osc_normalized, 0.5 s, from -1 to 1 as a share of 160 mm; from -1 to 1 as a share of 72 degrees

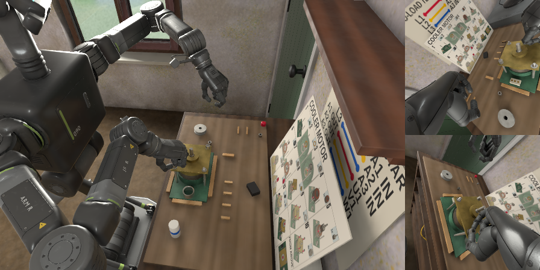R 366 -46 103, 7 -9 -99, 76 65 -1, 3, tips 18 34 106, 18 58 108, 6 45 63, -10 42 56, -22 42 51. L 455 206 165, 0 0 -100, -82 57 0, 9, tips 17 -30 106, 18 -64 108, 6 -43 74, -10 -40 66, -22 -39 60. Base. Camera 546 -530 744, -13 70 -70, 99 15 -3

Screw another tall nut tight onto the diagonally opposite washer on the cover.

[-0.020, -0.005, 0.005, -0.005, -0.006, -0.769, 1.00, 0.000, 0.000, 0.000, 0.000, 0.000, 0.000, 0.000, 0.000, 0.000, 0.000, 0.000, 0.000, 0.000, 0.000, 0.000, 0.002, 0.002, -0.001, 0.000, 0.000, 0.000, 0.81, 0.000, 0.000, 0.000, 0.000, 0.000, 0.000, 0.000, 0.000, 0.000, 0.000, 0.000, 0.000, 0.000, 0.000, 0.000, 0.000, 0.000, 0.000]
